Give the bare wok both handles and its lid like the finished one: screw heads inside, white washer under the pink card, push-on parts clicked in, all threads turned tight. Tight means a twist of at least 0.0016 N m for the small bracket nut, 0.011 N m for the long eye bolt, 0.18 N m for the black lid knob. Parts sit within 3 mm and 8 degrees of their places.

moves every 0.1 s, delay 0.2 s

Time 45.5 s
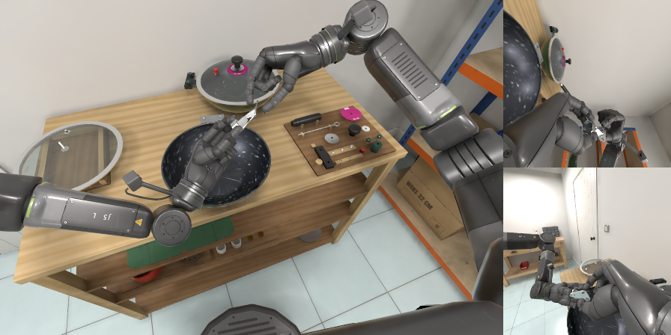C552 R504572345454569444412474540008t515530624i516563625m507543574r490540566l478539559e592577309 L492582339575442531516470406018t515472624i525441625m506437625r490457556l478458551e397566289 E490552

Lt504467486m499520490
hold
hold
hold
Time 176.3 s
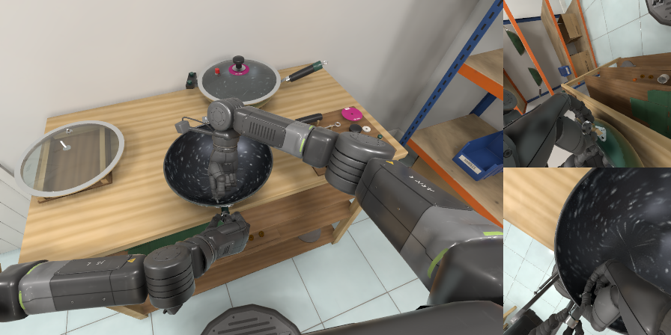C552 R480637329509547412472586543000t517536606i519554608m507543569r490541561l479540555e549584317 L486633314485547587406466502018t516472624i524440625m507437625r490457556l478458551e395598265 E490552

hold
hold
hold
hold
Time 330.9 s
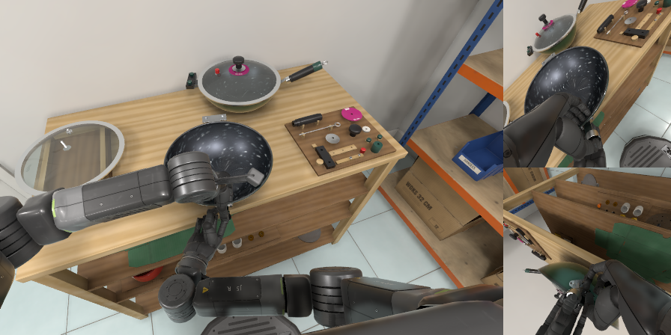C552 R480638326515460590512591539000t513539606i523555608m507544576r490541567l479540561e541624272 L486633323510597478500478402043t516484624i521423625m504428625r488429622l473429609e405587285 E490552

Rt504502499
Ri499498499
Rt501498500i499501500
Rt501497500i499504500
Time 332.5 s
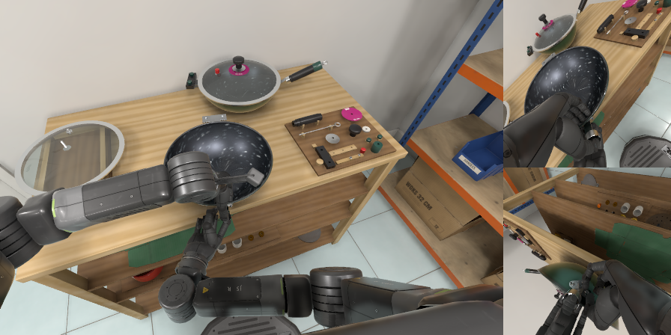C552 R480637326515460590512591539000t511540605i525553607m507544576r490541568l479540561e541624272 L486633323510597478500478402043t515484624i521423625m504428625r488429622l473429609e405587285 E490552

Rt504501499i498499499
Rt504501499i497499499
Rt505501499i497498499
hold
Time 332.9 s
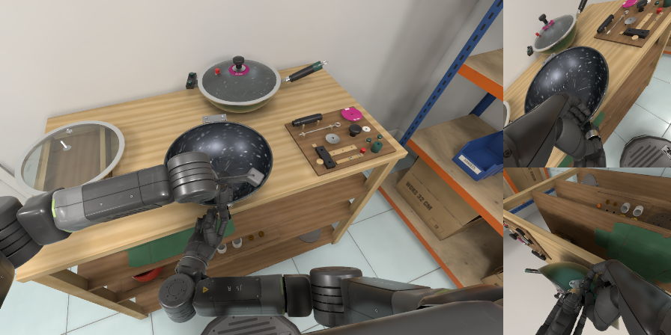C552 R480637326515460590512591539000t513539605i523555608m507544576r490541568l479540561e541624272 L486633323510597478500478402043t515484624i521423625m504428625r488429622l473429609e405587285 E490552

Ri499497499
Rt501499500i499500500
Rt501498500i499503500
Rt501497499i499505499
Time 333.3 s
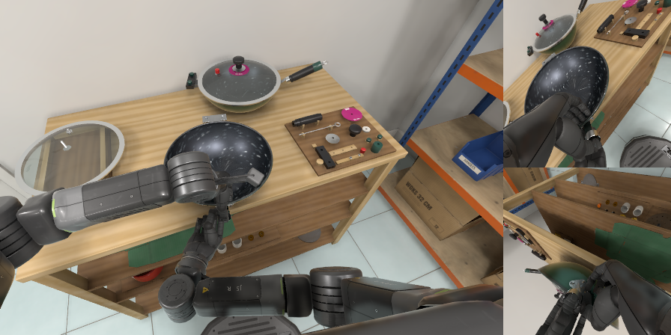C552 R480638326515460590512591539000t517537606i519556608m507544576r490541568l479540561e541624272 L486633323510597479500478402043t515484624i521423625m504428625r488428622l473429609e405587285 E490552

Rt499497500i500504500
Rt495498500i504502500
Rt492500500i508498500
Rt491502500i508496500
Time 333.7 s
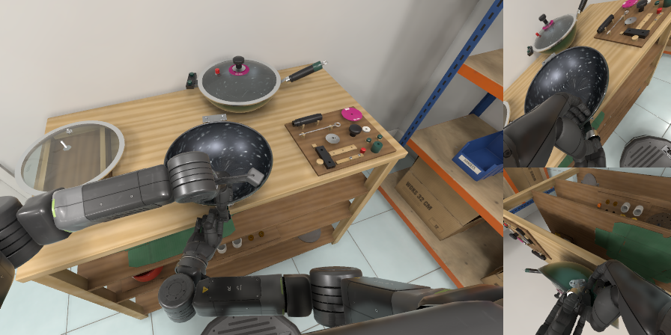C552 R479637326515460590512591539003t518534605i518560607m507544576r490541568l479540561e541624272 L486633323510597479500478402043t515483624i521423625m504428625r488429622l473429609e405587285 E490552

Rt495503500i505496499
Rt499504500i500496499
Rt503505499i497494499
Rt504505499i495494499
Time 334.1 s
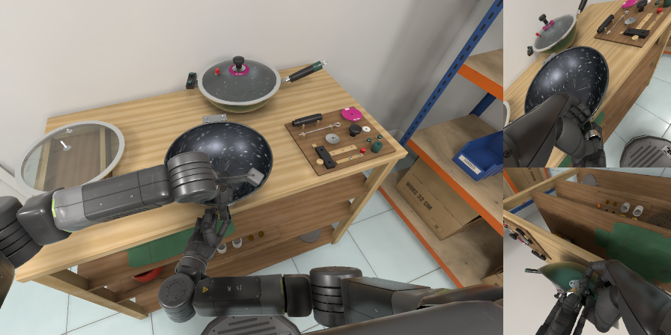C552 R479637326515460590512591539000t508536605i528558607m507544576r490541568l479540561e541624272 L486633323510597479500478402043t515483624i521423625m504428625r488429622l473429609e405587285 E490552

hold
Rt503502500
Rt503501499i498498499
Rt504501499i498499499
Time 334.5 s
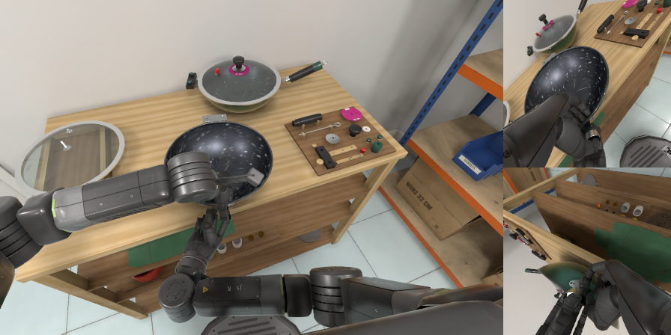C552 R480637326515460590512591539000t511540605i524554607m507544576r490541568l479540561e541624272 L486633323510597479500478402043t515483624i521423625m504428625r488429622l473429609e405587285 E490552

Rt504501499i497499499
Rt504501499i497498498
Rt504501498i497498498
Rt504502498
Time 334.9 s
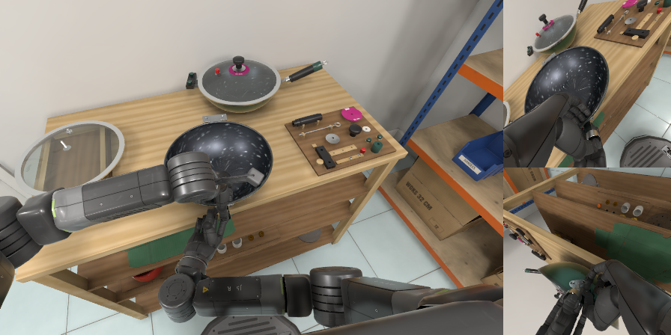C552 R480638326515460590512591539000t514538606i522555608m507544576r490541568l479540561e541624272 L486633323510597479500478402043t515484624i521423625m504428625r488429622l473429609e405587285 E490552

hold
Rt501498500i500501500
Rt501497500i500504500
Rt500497500i500505500
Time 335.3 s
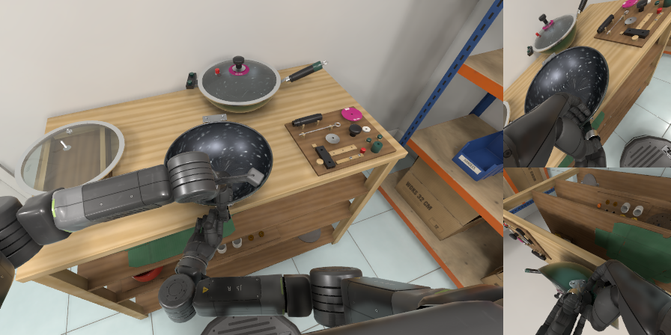C552 R480637326515460590512591539000t518537605i519556607m507544576r490541568l479540561e541624272 L486633323510597479500478402043t515484624i521423625m504428625r488429622l473429609e405587285 E490552

Rt497498500i503503500
Rt493500500i506500500
Rt491501500i508497500
Rt493502500i506496500
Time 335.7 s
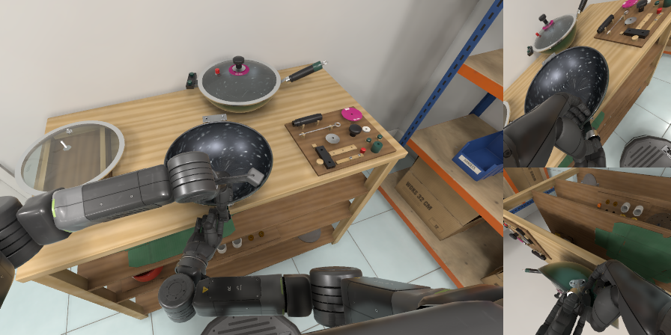C552 R479637326515460590512591539004t517534605i519561607m507544576r490541568l479540561e541624272 L486633323510597479500478402043t515483624i521423625m504428625r488429622l473429609e405587285 E490552

Rt497503500i502496500
Rt502505499i498495499
Rt504506499i496494498
Rt504504500i496494499
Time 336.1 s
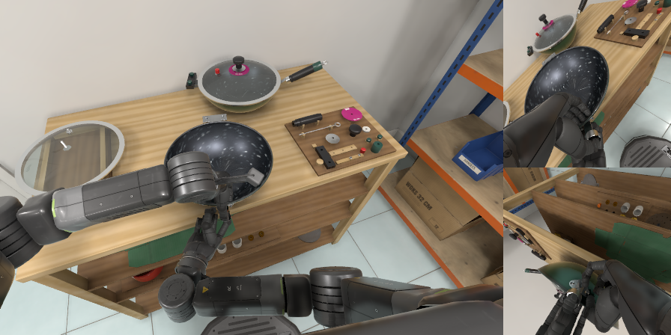C552 R480638326515460590512591539000t508536605i528557608m507544576r490541568l479540561e541624272 L486633323510597479500478402043t515483624i521423625m504428625r488429622l473429609e405587285 E490552

Rt503502500
Ri498498499
Rt503501499i497499499
Rt504501498
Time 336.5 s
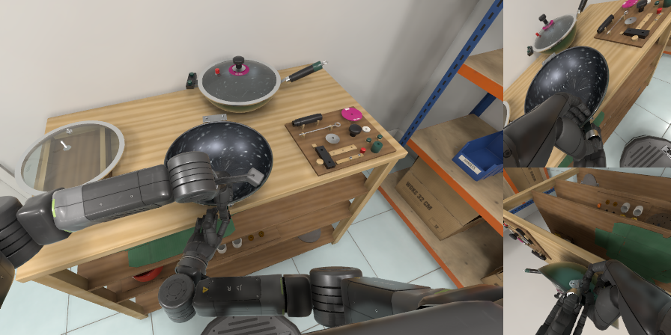C552 R480637326515460590512591539000t512539606i524553608m507544576r490541568l479540561e541624272 L486633323510597479500478402043t515483624i521423625m504428625r488429622l473429609e405587285 E490552

Rt504501498i497498498
Rt504501498i497498498
Rt504502498
hold
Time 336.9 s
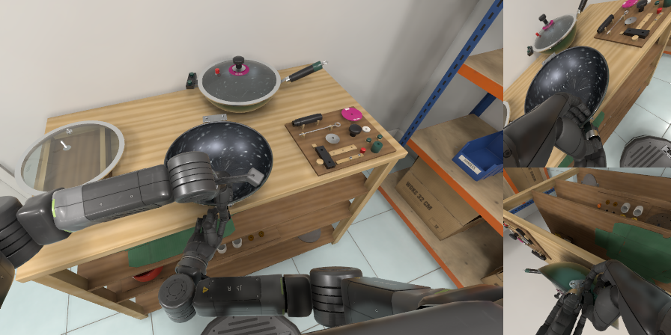C552 R480638326515460590512591539000t514538606i521555608m507544576r490541568l479540561e541624272 L486633323510597479500478402043t515484624i521423625m504428625r488429622l473429609e405587285 E490552

Rt501499500i499500500
Rt501498500i499503500
Rt501497500i499505500
Rt499497500i501504500
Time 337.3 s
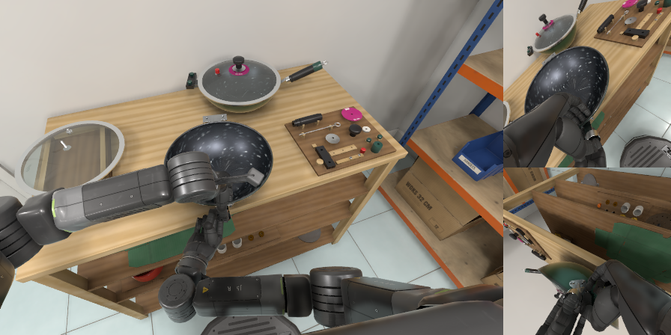C552 R480637326515460590512591539000t517537605i519556607m507544576r490541568l479540561e541624272 L486633323510597479500478402043t515484624i521423625m504428625r488428622l473429609e405587285 E490552

Rt495499500i505501500
Rt491501500i508498500
Rt491502500i508496500
Rt495503500i504496500
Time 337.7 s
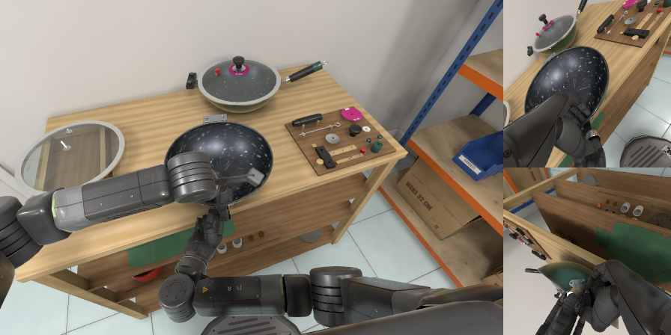C552 R479637326515460590512591539004t516534605i520561607m507544576r490541568l479540561e541624272 L486633323510597479500478402043t515483624i521423625m504428625r488428622l473429609e405587285 E490552

Rt500504500i499495500
Rt504505499i496494499
Rt504505499i495494498
Rt504503499
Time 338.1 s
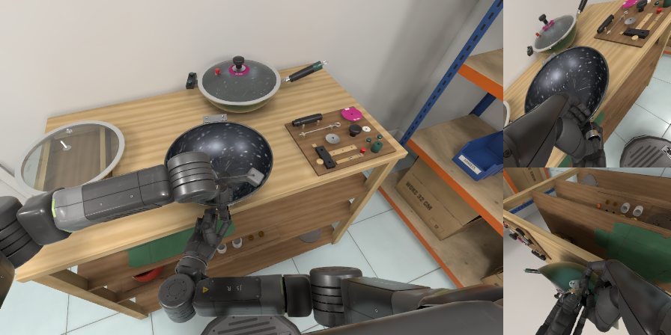C552 R480638326515460590512592539000t509538605i527556608m507544576r490541568l479540561e541624272 L486633323510597479500478402043t515483624i521423625m504428625r488428622l473429609e405587285 E490552

Ri498498499
Rt503502499
Rt504502499i498498499
Ri497498498
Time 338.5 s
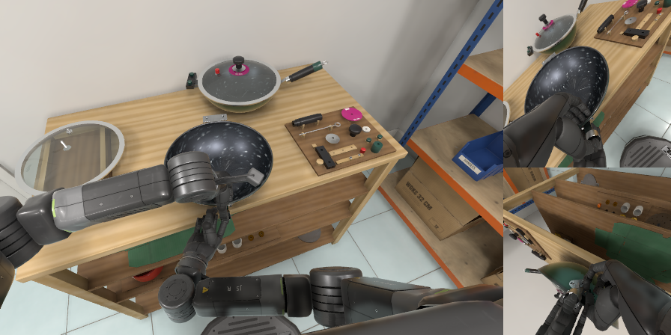C552 R480637326515460590512591539000t512539606i524554608m507544576r490541568l479540561e541624272 L486633323510597479500478402043t515483624i521423625m504428625r488428622l473429609e405587285 E490552

Rt505501498i497498498
Ri497497498
Rt504502499
hold
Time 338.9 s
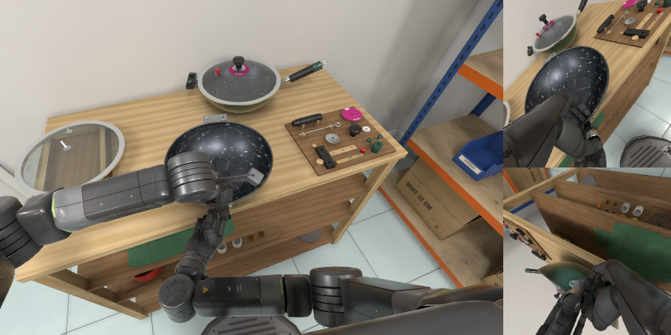C552 R480638326515460590512591539000t515538606i521556608m507544576r490541568l479540561e541624272 L486633323510597479500479402043t515483624i521423625m504428625r488428622l473429609e405587285 E490552

Rt501498500i500502500
Rt500497500i499505500
Rt499497500i500505500
Rt495498500i503502500
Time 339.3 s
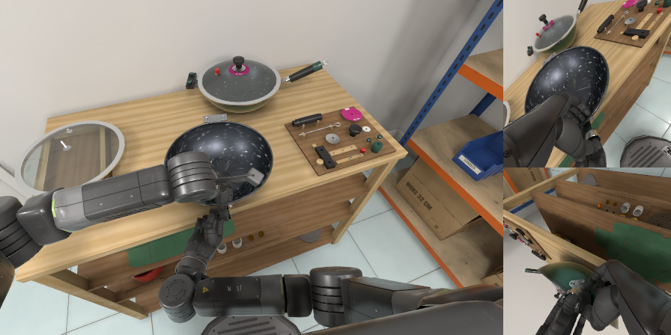C552 R480637326515460590512591539000t519537605i519556608m507544576r490541568l479540561e541624272 L486633323510597479500478402043t515483624i521423625m504428625r488428622l473429609e405587285 E490552

Rt492500500i507499500
Rt490501500i508497500
Rt494502500i506496500
Rt498503499i501495499
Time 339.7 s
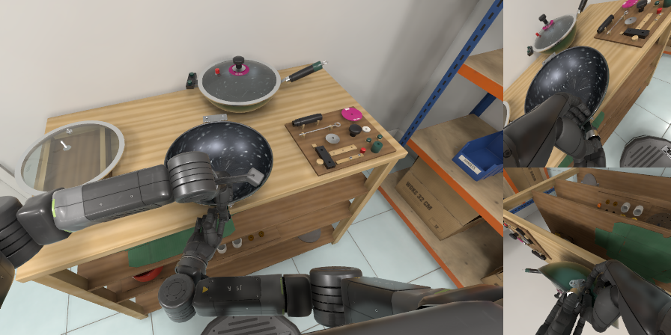C552 R479637326515460590512591539003t514534605i522560608m507544576r490541568l479540561e541624272 L486633323510597479500478402043t515483624i521423625m504428625r488428622l473429609e405587285 E490552

Rt503505500i498494499
Rt504506499i495494498
Rt504504500
hold
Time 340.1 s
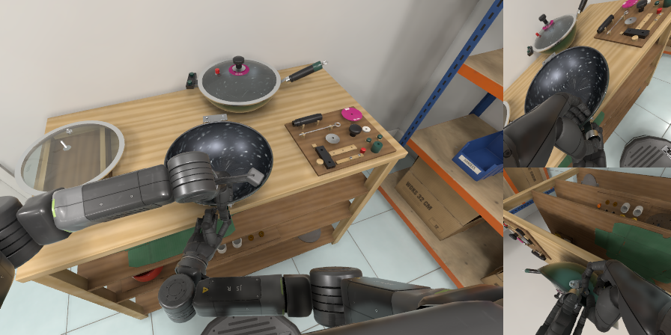C552 R480638326515460590512591539000t509538605i527555607m507544576r490541568l479540561e541624272 L486633323510597479500478402043t515483624i521423625m504428625r488428622l473429609e405587285 E490552

Rt503501499i498498499
Rt504501499i498498499
Ri497498499
Rt504501498
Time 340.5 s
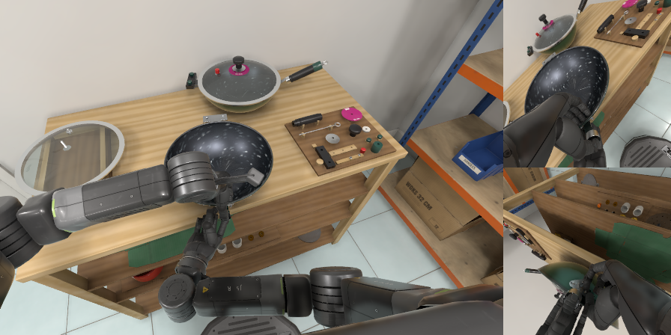C552 R480637326515460590512591539000t512539606i523554608m507544576r490541568l479540561e541624272 L486633323510597479500478402043t515483624i521423625m504428625r488428622l473429609e405587285 E490552

Rt504501498i497498498
Rt504502498
hold
Rt501499500i500501500
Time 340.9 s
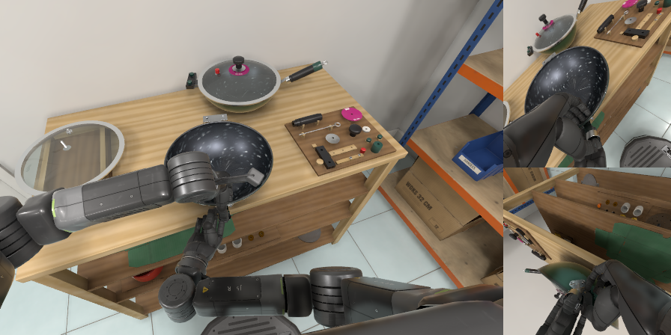C552 R480638326515460590512591539000t516537606i520556608m507544576r490541568l479540561e541624272 L486633323510597479500478402043t515483624i521423625m504428625r488428622l473429609e405587285 E490552

Rt501497500i499504500
Ri500505500
Rt498498500i502503500
Rt494500500i506500500
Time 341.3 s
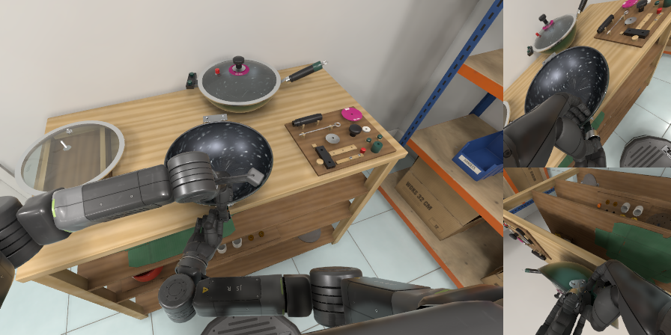C552 R480637326515460590512591539000t518536605i518557607m507544576r490541568l479540561e541624272 L486633323510597479500478402043t515483624i521423625m504428625r488428622l473429609e405587285 E490552

Rt491501500i508497500
Rt492502500i507496500
Rt496503500i503496500
Rt500504499i498495499
